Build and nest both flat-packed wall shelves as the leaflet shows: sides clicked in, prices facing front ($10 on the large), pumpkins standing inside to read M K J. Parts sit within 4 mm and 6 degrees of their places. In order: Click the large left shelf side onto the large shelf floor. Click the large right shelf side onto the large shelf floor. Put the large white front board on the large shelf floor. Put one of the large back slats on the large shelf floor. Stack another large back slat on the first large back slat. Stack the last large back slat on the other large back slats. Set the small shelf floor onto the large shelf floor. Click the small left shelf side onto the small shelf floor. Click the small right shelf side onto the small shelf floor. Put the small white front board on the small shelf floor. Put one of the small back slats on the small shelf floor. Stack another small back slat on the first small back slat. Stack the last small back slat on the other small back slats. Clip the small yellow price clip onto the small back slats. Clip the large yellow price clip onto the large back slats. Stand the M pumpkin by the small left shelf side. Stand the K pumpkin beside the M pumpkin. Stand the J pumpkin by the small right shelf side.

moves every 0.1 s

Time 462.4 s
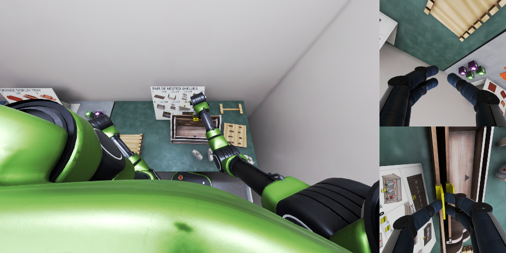C565 R512704370499600492499492400000t500492646i512510646m488509647e542644275 L375677330481584551414511450014t500516645i512484647m488485647e456655249

Rt500496499i500504499m500504499
Rt500494500i500504500m500504500
Ri500502500
hold
hold
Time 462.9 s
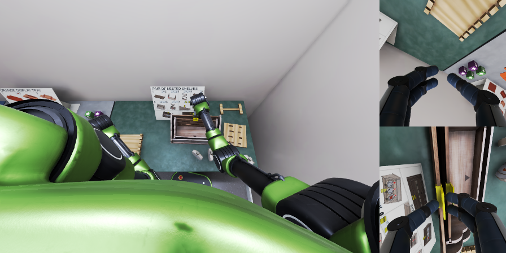C565 R512704370499600492499492400012t500485646i512514647m488513647e542644275 L375677330481584551414511450014t500516645i512484647m488485647e456655249

Ri500501501
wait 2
R501486498
R504474496500501500500t500496500i500503500m500504500
R516471486499504498500t500490500i500509500m500511500
R531479474498508495500i500509500m500510500
R544492463497511493500
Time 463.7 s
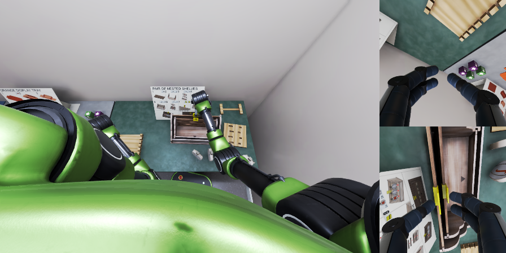C565 R516697367501600491496491400027t500477646i512521647m488521647e543646272 L375677330481584551414511450014t500516645i512484647m488485647e456655249

R552502456497513492500
R556509454497514491500
R556512453497514491500
R556513453496514490500
R556513453496514490500
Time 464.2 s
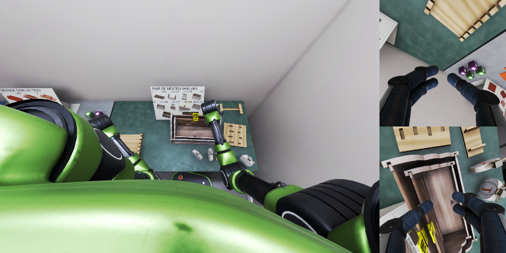C565 R537699349510599486476489404032t500475646i512524647m488524647e550652257 L375677330481584551414511450014t500516645i512484647m488485647e456655249

R556513453496515490500
R556513453497515491500
R556513453497514491500
R556513453497514491500
R556513453496514490500
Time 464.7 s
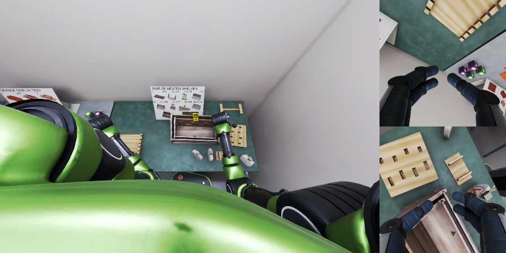C565 R560705331518596479456489411032t500475646i512524647m488524647e555655241 L375677330481584551414511450014t500516645i512484647m488485647e456655249

R556513453496514490500
R556514453496514490500
R556513453497514491500
R556513453497514491500
R556513453497515490500
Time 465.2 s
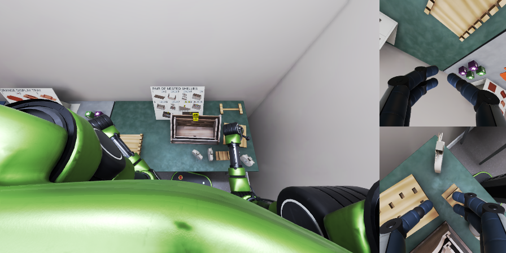C565 R583710312525592470438492422032t500475646i512524647m488524647e557655229 L375677330481584551414511450014t500516645i512484647m488485647e456655250

R555513453497514490500
R554513454497514490500
R547512459497512492500
R539510467498510493500
R525506478498506495500
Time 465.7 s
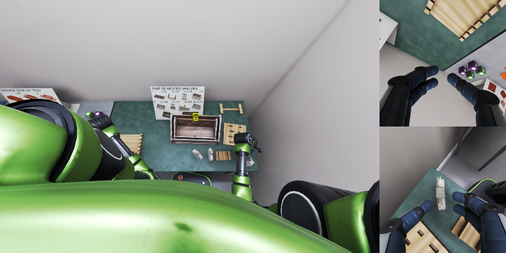C565 R603715295529588462424497435032t500475646i512524647m488524647e554655222 L375677330481584551414511450014t500516645i512484647m488485647e455655250

R513503488499503497500
hold
hold
hold
R500508500
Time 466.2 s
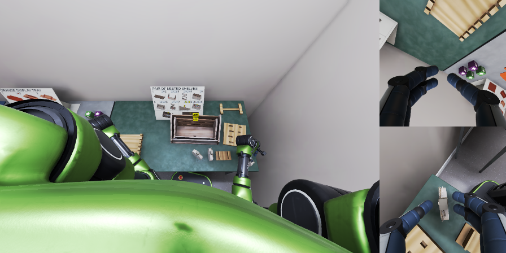C565 R606716292530587460422498437032t500475646i512524647m488524647e553655221 L375677330481584551414511450014t500516645i512484647m488485647e455655250

R500516500
R500522500
R499522499
R499521499
R499518499
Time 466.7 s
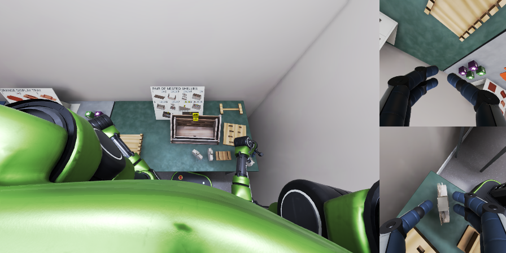C565 R606724292530587460422498437032t500475646i512524647m488524647e554655223 L375677330481584551414511450014t500516645i512484647m488485647e455655250

R500513499
hold
hold
Rt500504500i500495500m500495500
Rt500505500i500494500
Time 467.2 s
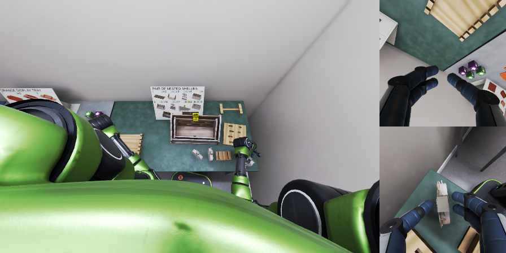C565 R606727292530587460422498437028t500477646i512522647m488522647e554655223 L375677330481584551414511450014t500516645i512484647m488485647e455655250

Rt500505500i500494500m500495500
Rt500505500i500494500m500495500
Rt500505500i500494500m500495500
Rt500505500i500494500m500495500
Rt500501500i500499500m500495500
Rt500502499i500497499m500499499
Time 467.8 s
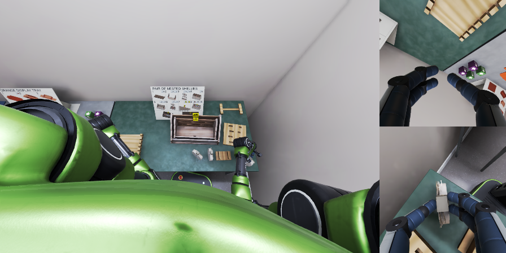C565 R606727292530587460422498437016t500482646i512515648m488515647e554655223 L375677330481584551414511450014t500516645i512484647m488485647e456655250

Rt500508497i500493497m500495498
Rt500514494i500489495m500491496
Rt500517492i500486494m500488495
Rt500516493
Rm500488495
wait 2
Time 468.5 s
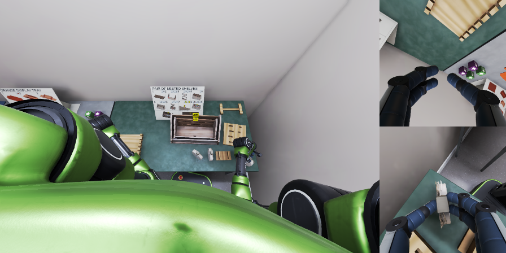C565 R606727292530587460422498437013t500485645i512514647m488515646e554655223 L375677330481584551414511450014t500516645i512484647m488485647e455655250

R500491499
R500483499
R500472499
R500465499
R500465499
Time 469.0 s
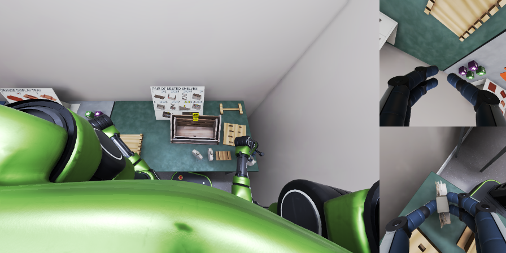C565 R606720292530587460422498437013t500485645i512514647m488515646e553655222 L375677330481584551414511450014t500516645i512484647m488485647e455655250

R500469499
R500479499
hold
hold
hold
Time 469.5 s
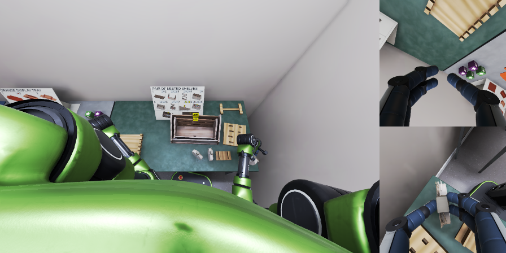C565 R606712292530587460422498437013t500485645i512514647m488515646e553655221 L375677330481584551414511450014t500516645i512484647m488485647e455655250

hold
B501498504
B503492515
B506483531
B510475545
B513469557
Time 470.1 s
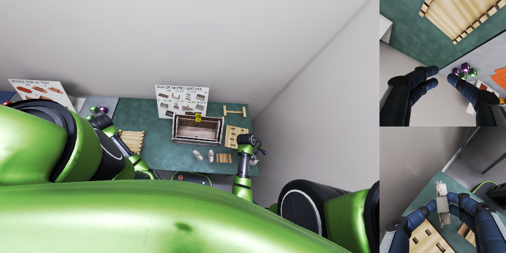C565 R607711293530587460422499437013t500485645i512514647m488515646e555655221 L376677330481584551414511450014t500516645i512484647m488485647e458655250

B515464566
B517461571
B517461571
B516464567
B514469559
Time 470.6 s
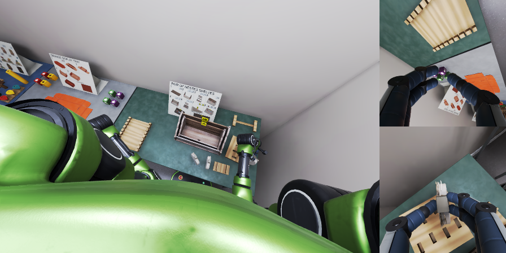C565 R606712293530587460422498437013t500485645i512514647m488515646e552655221 L374677330481584551414511450014t500516645i512484647m488485647e454655250

B511475548
B507482534
B503490518
hold
hold
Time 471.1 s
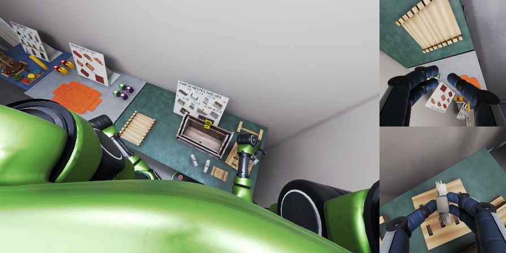C565 R605712292530587460422498437013t500485645i512514647m488515646e552655220 L374677330481584551414511450014t500516645i512484647m488485647e454655249

hold
hold
hold
hold
hold
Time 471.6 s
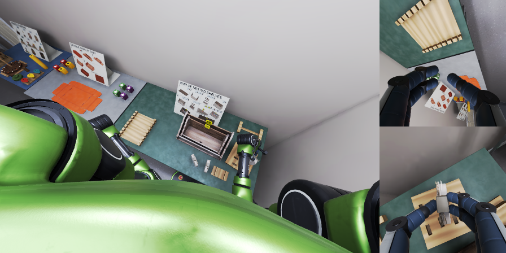C565 R606712292530587460422498437013t500485645i512514647m488515646e553655221 L375677330481584551414511450014t500516645i512484647m488485647e455655250

hold
hold
R498498498t500514495m500487495
R494495497502504503500
R489491494505508506500
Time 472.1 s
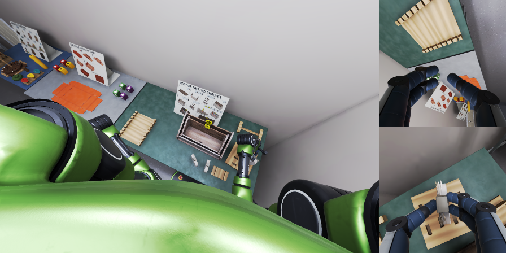C565 R606711292529587460422498438013t500484645i512514647m488515646e553655220 L375677330481584551414511450014t500516645i512484647m488485647e456655250

R481484490509514511500
R473479487511519516500
R465475487513523520500
R459473490514525522500
R453474495514525524500
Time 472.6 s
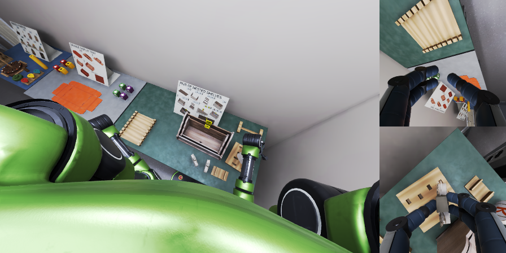C565 R594704289501596471410488459013t500484645i512514646m488514646e551654216 L375677330481584551414511450014t500516645i512484647m488485647e455655250

R449476500513525525500
R446481507511526527500
R445485513509526528500
R443491519506527528500
R442495525503528528500
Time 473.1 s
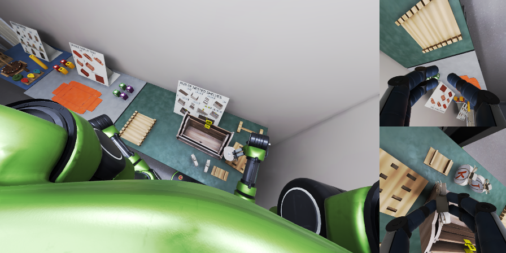C565 R572697292460592493409460488013t500484645i512514646m488514646e550653214 L375677330481584551414511450014t500516645i512484647m488485647e456655250

R441501529500530528500
R442504532497531528500
R442508534493533526500
R443511535489535525500
R444512534485536523500
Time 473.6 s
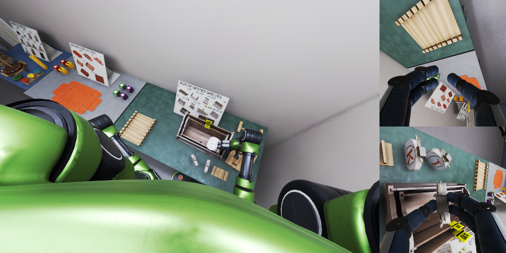C565 R547698306432572514432431526013t500484645i512514646m488514646e553654219 L375677330481584551414511450014t500516645i512484647m488485647e455655250

R445512533482538521500
R448509530480538518500
R450506527478539515500
R454499526477540512500
R458494526476540509500
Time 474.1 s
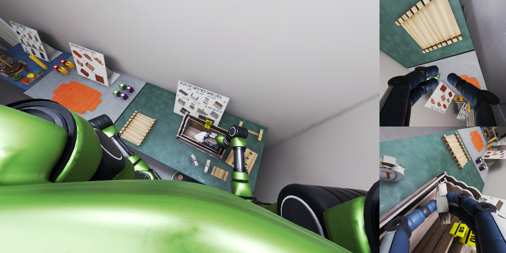C565 R526701319429561534476433570013t500484645i512514646m488514646e556655226 L375677330481584551414511450014t500516645i512484647m488485647e455655249

R463491529475539507500
R466492534473538505500
R469498540471536503500
R471504544468533502500
R472509543468529501500
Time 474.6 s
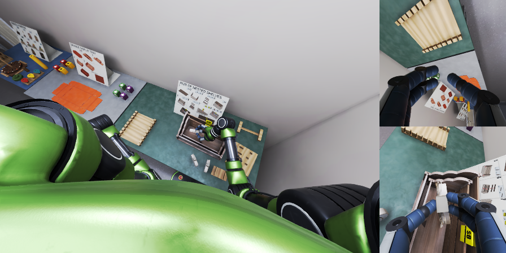C565 R513700334446573542522464591013t500484645i512514646m488514646e556655240 L375677330481584551414511450014t500516645i512484647m488485647e456655250

R474510539469525500500
R478508531473520499500
R483506522479515499500
R490503512487509499500
hold
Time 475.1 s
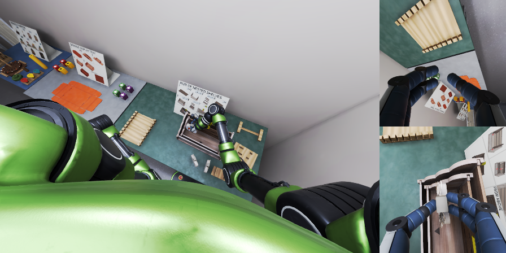C565 R505704345456586527547496588013t500484645i512514646m488514646e552651260 L375677330481584551414511450014t500516645i512484647m488485647e456655249

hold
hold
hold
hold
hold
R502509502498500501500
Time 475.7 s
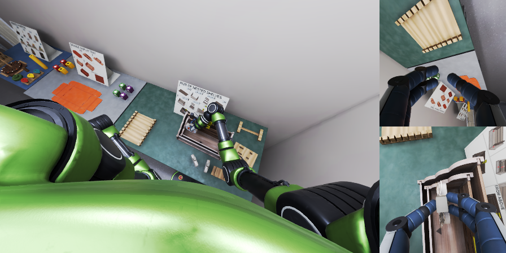C565 R504704346457586526548497588013t500484645i512514646m488514646e552651262 L375677330481584551414511450014t500516645i512484647m488485647e456655249

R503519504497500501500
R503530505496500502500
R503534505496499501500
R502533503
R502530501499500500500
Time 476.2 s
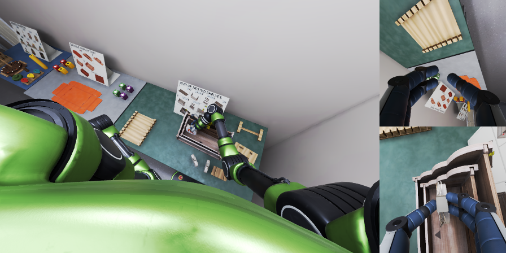C565 R505715348455587522548503588013t500484645i512514646m488514646e551649268 L375677330481584551414511450014t500516645i512484647m488485647e456655249

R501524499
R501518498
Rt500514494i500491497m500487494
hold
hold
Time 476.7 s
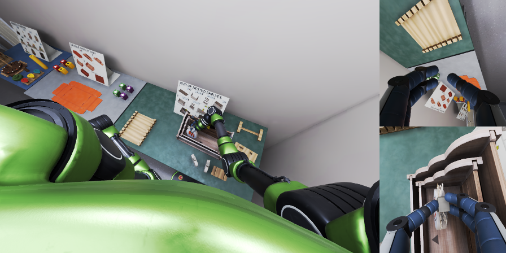C565 R505720349455586523548502588010t500486644i512512646m488515646e551648270 L375677330481584551414511450014t500516645i512484647m488485647e456655250

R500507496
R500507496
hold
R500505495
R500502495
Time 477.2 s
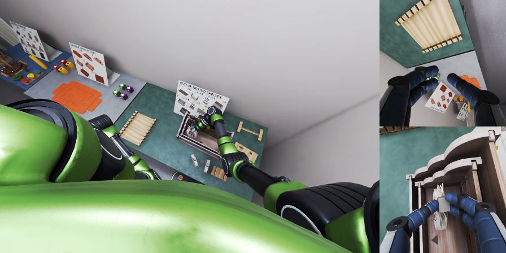C565 R505720349455586523548502588010t500487644i512512646m488515646e551648270 L375677330481584551414511450014t500516645i512484647m488485647e456655250

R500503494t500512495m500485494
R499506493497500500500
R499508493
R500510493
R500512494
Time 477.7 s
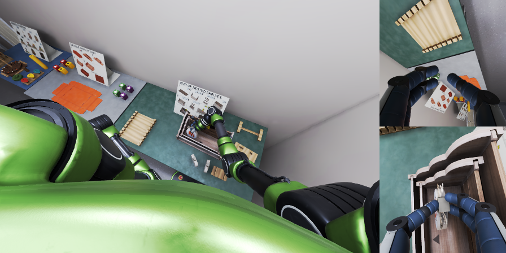C565 R505720349455586522548503588010t500486644i512512645m488515646e551648270 L375677330481584551414511450014t500516645i512484647m488485647e456655250

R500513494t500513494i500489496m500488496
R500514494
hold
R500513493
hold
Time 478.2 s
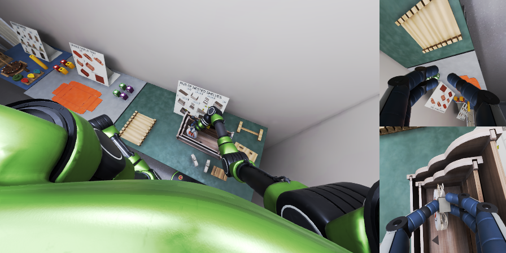C565 R505720349454586523548502588010t500487643i512513645m488516646e551648271 L375677330481584551414511450014t500516645i512484647m488485647e456655250

hold
R500513492497499498500t500506498i500494499m500493498
Rt500499500i500499500m500499500
Rt500498500i500501500m500501500
R499512493497500499500t500497500i500503501m500502500
R499511493t500498500m500503500
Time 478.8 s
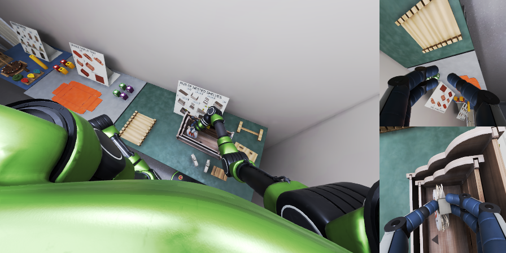C565 R505721349455586523548502588014t500485643i512513642m488518647e551648270 L375677330481584551414511450014t500516645i512484647m488485647e456655250

Ri500504503
Rt500499500i500505504
Ri500506505
Ri500506506
Ri500506506
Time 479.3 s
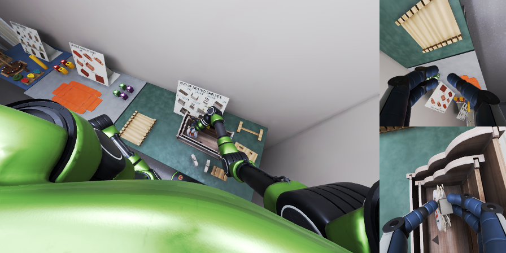C565 R505721349455586523548502588018t500483643i512515642m488520647e551648270 L375677330481584551414511450014t500516645i512484647m488485647e456655250

Ri500506506
hold
Ri500504505m500499499
Rm500498499
Ri500501504
